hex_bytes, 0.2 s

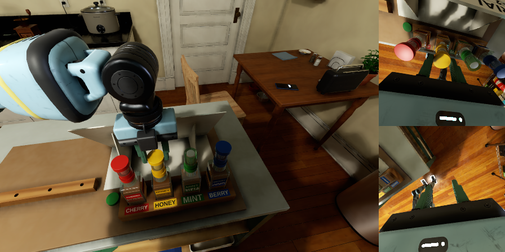R 438 252 202, 0 100 0, 99 0 -16, 49. L -81 320 219, 1 100 -2, 98 0 17, 40. Base. Head -1 45. Camera 573, 0 71 71, 100 0 0

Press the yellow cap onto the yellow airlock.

8008008008008008008EC8057FF884800800800C43800800800800800
